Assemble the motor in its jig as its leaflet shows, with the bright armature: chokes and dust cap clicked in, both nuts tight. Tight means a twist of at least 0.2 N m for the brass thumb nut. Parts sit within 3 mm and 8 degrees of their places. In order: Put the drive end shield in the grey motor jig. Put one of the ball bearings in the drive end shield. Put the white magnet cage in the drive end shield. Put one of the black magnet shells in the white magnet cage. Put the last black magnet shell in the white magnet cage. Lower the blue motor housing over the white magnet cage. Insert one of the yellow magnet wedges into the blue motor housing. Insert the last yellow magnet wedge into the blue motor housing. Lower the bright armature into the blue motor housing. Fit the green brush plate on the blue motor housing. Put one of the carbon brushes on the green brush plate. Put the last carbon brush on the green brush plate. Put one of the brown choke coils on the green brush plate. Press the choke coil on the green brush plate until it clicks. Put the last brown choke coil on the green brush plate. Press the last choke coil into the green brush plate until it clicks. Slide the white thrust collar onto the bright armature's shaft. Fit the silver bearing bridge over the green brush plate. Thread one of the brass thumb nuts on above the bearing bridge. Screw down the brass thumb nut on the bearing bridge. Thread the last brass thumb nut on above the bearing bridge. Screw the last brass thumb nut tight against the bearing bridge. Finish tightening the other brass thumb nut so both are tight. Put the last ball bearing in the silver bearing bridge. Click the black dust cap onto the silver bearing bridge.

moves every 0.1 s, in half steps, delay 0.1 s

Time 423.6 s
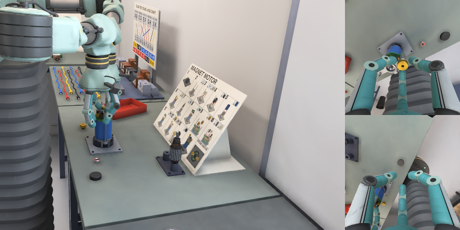C521 R455595477500600500402500481030t500477647i520511647m481511646e434528410 L452604529500600500541501409031t500524646i520488647m480488647e441527596

L499498502500354500500
L499498502500354500500
L498498503500352500500e499544504
L496498502500352500500
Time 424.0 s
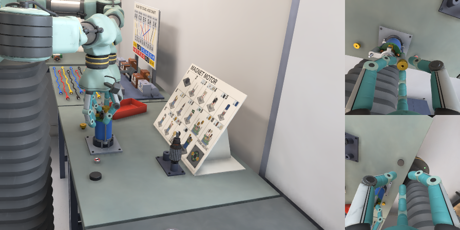C521 R455595477500600500402500481030t500477647i520511647m481511646e434528410 L453604529499600500597501477031t500524646i520488647m480489647e441534598

L496498502500352500500
L497496500501352498500
L497496500500352500500
L497498500500354500500e496548495
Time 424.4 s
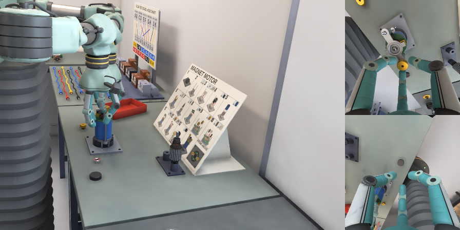C521 R455595477500600500402500481030t500477647i520511647m481511646e434528410 L453604529500600500588500548031t500524646i520488647m480489647e441540599

L496498502500354500500
L498498503500354500500
L498498503500352500500
L497498500500352500500t500497500i497502500m503502500
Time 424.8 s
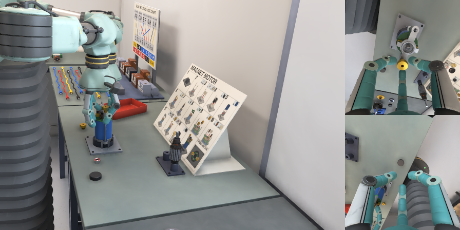C521 R455595477500600500402500481030t500477647i520511647m481511646e434528410 L453604529500600500514500599031t500524646i520488647m480489647e440549598

L497498500500352500500t500496500i496503500m504503500
L497498500500360500500t500496500i496503500m504503500
L496498502500400500500t500496500i496503500m504502500
L496498502500444500500t500496501i495503500m501500500
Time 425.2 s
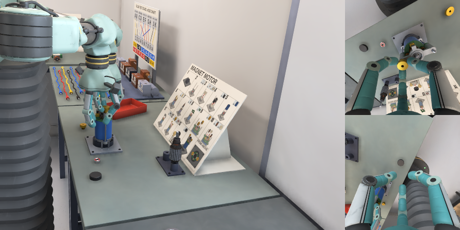C521 R455595477500600500402500481030t500477647i520511647m481511646e434528410 L453604529500600500447500585023t500520646i517491647m483491647e439555598

Lt500499499i497501498m503502498
Lt500496498i492503496m507506496
Li493502496
Lt500497498i494502497
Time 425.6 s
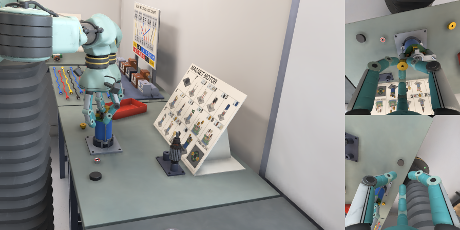C521 R455595477500600500402500481030t500477647i520511647m481511646e434528410 L452604529500600500434500575021t500519646i516491647m484490647e438557597

L498496503500524500500m506505497
L498496503500568500500e503484502
L498496503500610500500
L499498502500634500500
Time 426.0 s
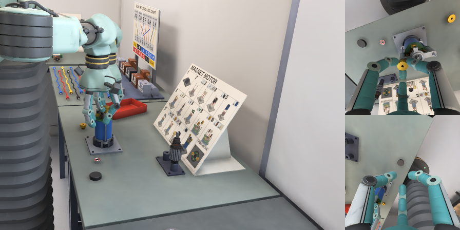C521 R455595477500600500402500481030t500477647i520511647m481511646e434528410 L452604529500600500451500587021t500518646i515490646m483492647e439556597

L497498500500644500500i495505497m508502497
L499498502500646500500t500496499i494506497m509502497
L498496503500646500500m510502496
L498496503500646500500t500495498i493506496m509503496
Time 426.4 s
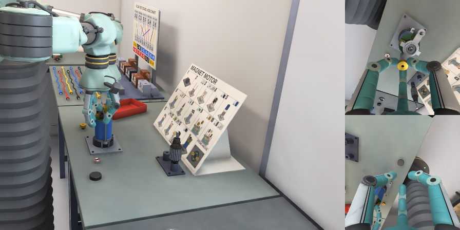C521 R455595477500600500402500481030t500477647i520511647m481511646e434528410 L453604529500600500528500596020t500519646i515491646m484492646e440549598

L496498502498646499500
L496498502498648499500
L496498502500648500500
L499496502500648500500
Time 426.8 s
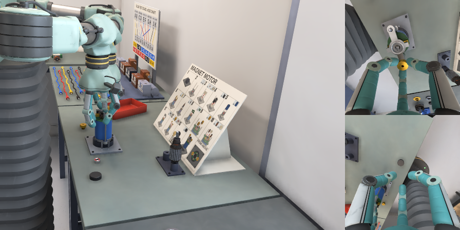C521 R455595477500600500402500481030t500477647i520511647m481511646e434528410 L452604529500600500589500545020t500518646i515491646m484492646e441541598

L499498502500646500500
L499498502500646500500e501466496
Re502494504 L499498502500646500500
L497498500500648500500
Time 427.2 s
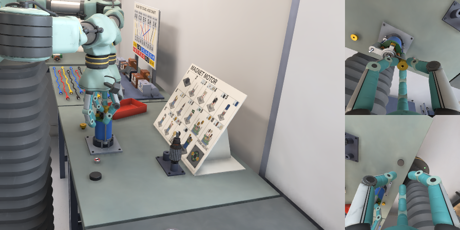C521 R455595477500600500402500481030t500477647i520511647m481511646e434528410 L452604529500600500590500456020t500518646i515491646m484492646e441532597

L499496502500648500500
L499498502500648500500
L497498500500648500500i493506496m509502496
L497498500500648500500
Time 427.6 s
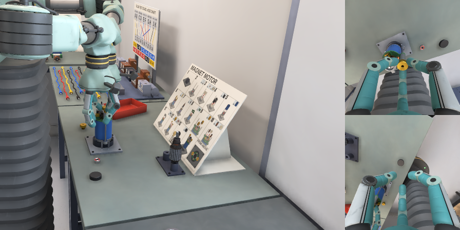C521 R455595477500600500402500481030t500477647i520511647m481511646e434527411 L453604529500600501538501407020t500518646i515491646m484492646e441528596

L497498500499648502500
L497498500499646502500
L499498502500646500500
L496498502500648500500
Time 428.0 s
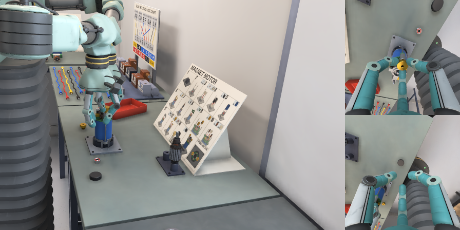C521 R455595477500600500402500481030t500477647i520511647m481511646e434527411 L453604529500600500458500409020t500518645i515491646m485491646e441523595

L497498500500648500500
L497498500500648500500
L497498500500648500500e499488494
L496498502500648500500
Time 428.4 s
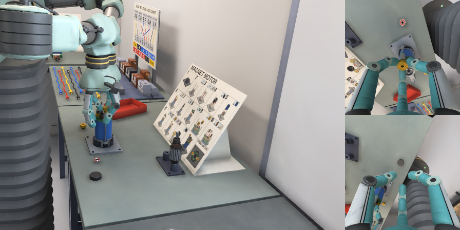C521 R455595477500600500402500481030t500477647i520511647m481511646e434527410 L453604529500600501405500470020t500518645i515491646m485491646e440518593

L496498502499648502500
L496498502499646502500
L497498500500622500500
L496498502500578500500
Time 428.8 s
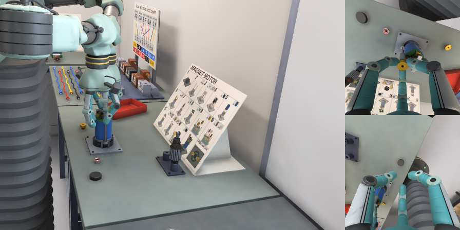C521 R455595477500600500402500481030t500477647i520511647m481511646e434527410 L453604529500600500417500556020t500518645i515491646m485491646e440515592

L496498502500538500500
hold
hold
hold
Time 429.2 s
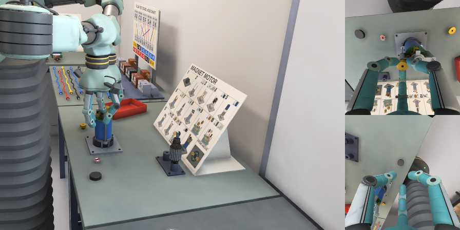C521 R455595477500600500402500481030t500477647i520511647m481511646e434527410 L453604529500600500428500569020t500518645i515491646m485491646e440515592

Lt500497499i495505498m507502498
Lt500499499i498502499m502501499
Lt500501500i501500500m499500500
Lt500502500i502499500m498499500
Lt500503500i502499500m498499500
hold
Lt500501500
Li502499500m499499500
L499494502t500501501m498499500
L499482502
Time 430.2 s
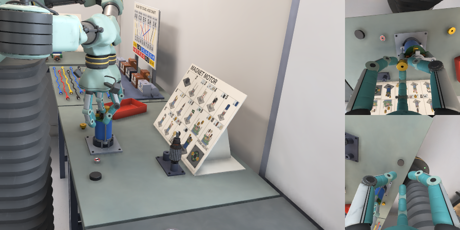C521 R455595477500600500402500481030t500477647i520511647m481511646e434527411 L452604529500600500428500569027t500522645i519489646m481490647e440515592

L497466500t500501501m499499500
L495454504500490500500t500501500
L493450507500478500500t500502500i502499500m498499500
L490462515500452500500t500502500
